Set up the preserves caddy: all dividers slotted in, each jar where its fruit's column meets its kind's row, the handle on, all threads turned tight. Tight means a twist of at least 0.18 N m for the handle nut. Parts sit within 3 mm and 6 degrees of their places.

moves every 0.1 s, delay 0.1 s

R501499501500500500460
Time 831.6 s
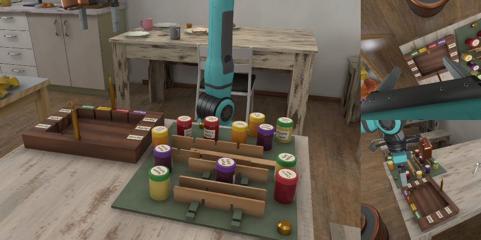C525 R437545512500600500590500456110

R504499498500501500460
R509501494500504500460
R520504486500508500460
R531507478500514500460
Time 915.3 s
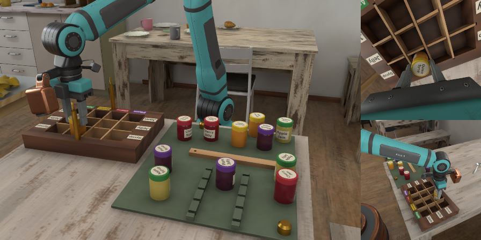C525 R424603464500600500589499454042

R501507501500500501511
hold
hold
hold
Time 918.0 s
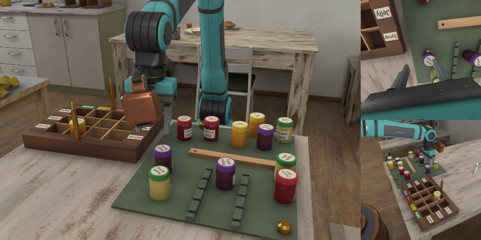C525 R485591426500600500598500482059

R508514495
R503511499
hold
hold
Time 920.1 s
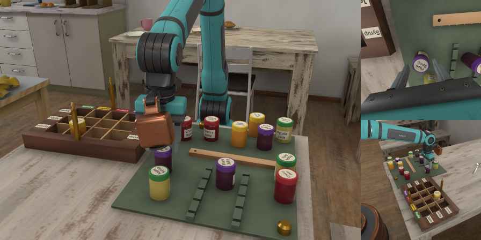C525 R487603424500600500599500484059

R500504501
hold
R500499501499500500480
R500499501
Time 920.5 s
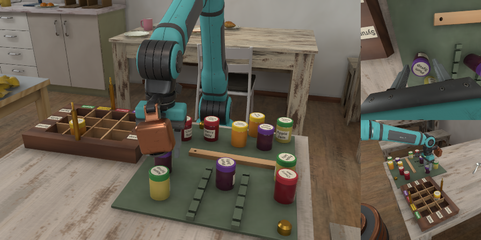C525 R487605424500600500599500484059

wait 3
R500499501500500500497
hold
hold
R500493501
R499485502
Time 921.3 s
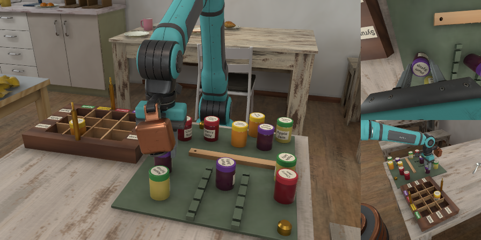C525 R487605424500600500599500484042

R495472505500498499500
R490462511500496499500
R480458520500491500500
R470461530500487500500
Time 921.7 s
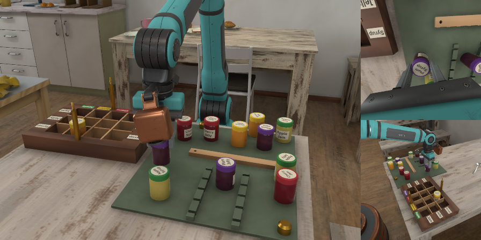C525 R485596426500600500599500488042

R461470539500483500500
R454480545500480500500
R451489548500478500500
R450495550500478500500
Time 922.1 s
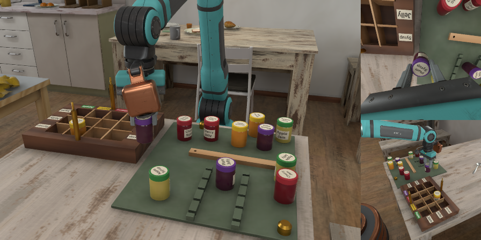C525 R472588439500600500600500508042

R451500549500478500500
R454503546500480500500
R463507537500484501500
R473509527500488501500
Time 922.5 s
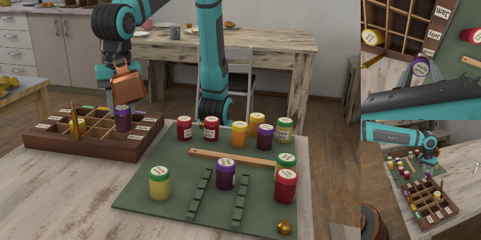C525 R457589453501600499596500529042

R485512516
R493513508
R498510503
hold
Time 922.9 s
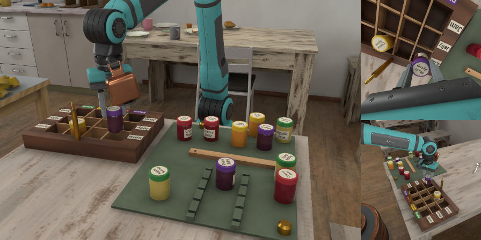C525 R453593456500600500594500535042

hold
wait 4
R502499500
hold
hold
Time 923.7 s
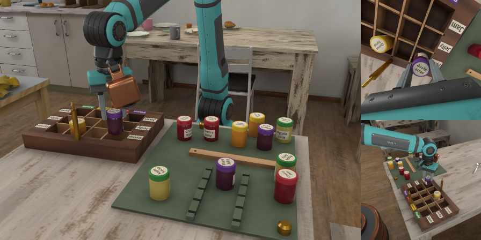C525 R453594456500600500594500535042

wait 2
R500503501
R500508501
R500519501
R500526500
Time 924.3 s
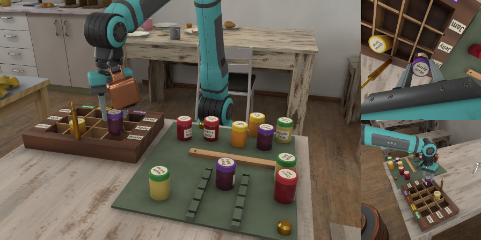C525 R453595456500600500594500535042

R500526500
R501521501
R501513501500499500500
R501507501500499500512
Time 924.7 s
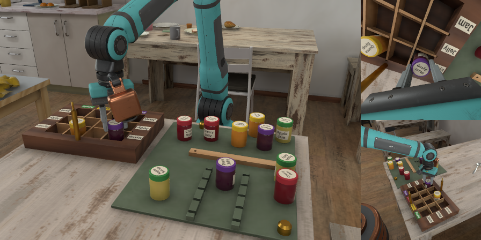C525 R453603456500600500594500535042

hold
R500501501500500500500
hold
hold
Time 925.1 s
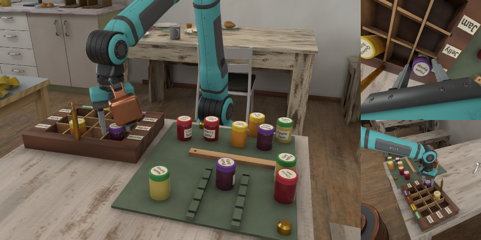C525 R453605456500600500593500536054

hold
R501492500
R501483500
R505470501500499500500
R512460503500497500506
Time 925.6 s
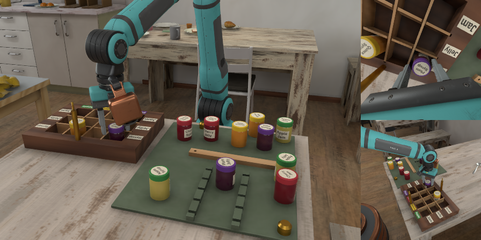C525 R453604456500600500593500536054

R525460506500492500500
R540466509500488500500
R555479512500483500500
R565488515500480500500
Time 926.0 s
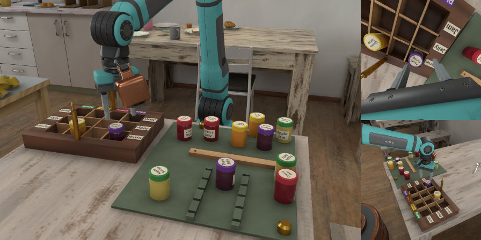C525 R461591458500600500590500543060

R571495516500478500500
R574498516500477500500
R573501516500477499500
R569503515500479499500
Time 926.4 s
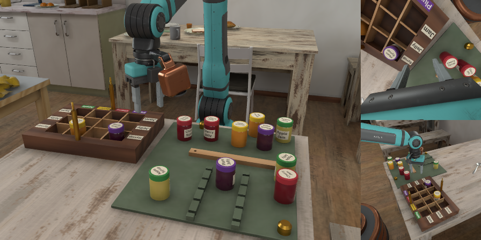C525 R482590463499600500578501563060

R556507513500483499500
R541510510500487499500
R524514506
R512516503
